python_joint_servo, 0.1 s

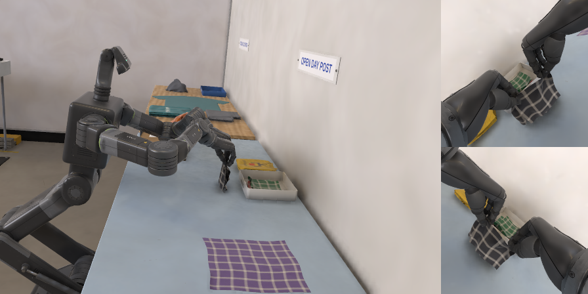R joints 95 39 -82 110 47 -60 63, 571 -60 141, 24 20 -95, 91 30 30, 0, tips 13 43 124, 21 50 125, 3 51 127, -13 47 122, -27 49 109. L joints 69 27 -50 109 36 -77 45, 574 32 137, 26 -20 -95, -90 30 -31, 0, tips 14 -38 126, 20 -53 126, 3 -51 127, -13 -47 122, -28 -49 110. Torso joints 200. Base. Camera 347 -1675 674, 11 95 -28, 99 -9 10
right.servo_j([1.652, 0.688, -1.432, 1.920, 0.827, -1.047, 1.093])
right.gripper.move(0.000)
right.move_thumb(0.013, 0.043, 0.124)
right.move_index(0.021, 0.050, 0.125)
right.move_middle(0.003, 0.051, 0.127)
right.move_ring(-0.013, 0.047, 0.122)
right.move_little(-0.027, 0.049, 0.109)
left.servo_j([1.201, 0.473, -0.879, 1.904, 0.622, -1.339, 0.782])
left.gripper.move(0.000)
left.move_thumb(0.014, -0.038, 0.126)
left.move_index(0.020, -0.053, 0.126)
left.move_middle(0.003, -0.051, 0.127)
left.move_ring(-0.013, -0.047, 0.122)
left.move_little(-0.028, -0.049, 0.110)
torso.move(0.200)
base.move(0.000, 0.000, 0.000)

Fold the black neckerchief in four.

right.servo_j([1.637, 0.681, -1.433, 1.933, 0.802, -1.056, 1.108])
right.move_thumb(0.017, 0.061, 0.117)
right.move_index(0.020, 0.037, 0.120)
right.move_middle(0.005, 0.043, 0.122)
right.move_ring(-0.013, 0.048, 0.122)
left.servo_j([1.189, 0.479, -0.878, 1.904, 0.623, -1.332, 0.780])
left.move_thumb(0.017, -0.063, 0.118)
left.move_index(0.019, -0.038, 0.120)
left.move_middle(0.004, -0.044, 0.123)
left.move_little(-0.028, -0.050, 0.109)
torso.move(0.199)
